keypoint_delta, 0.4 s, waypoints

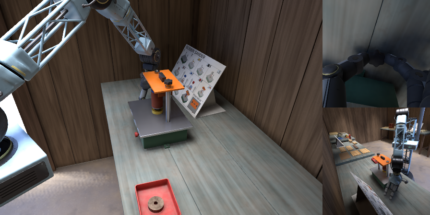R -57 637 1102, 0 100 0, 85 0 53, 26, tips 0 -25 175, 30 111 168, 0 25 178, -30 110 167. Camera 663, 0 52 86, 100 1 0

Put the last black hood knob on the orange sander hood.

R500487500513500508487501493t500516494i500488507m500474489r500488507
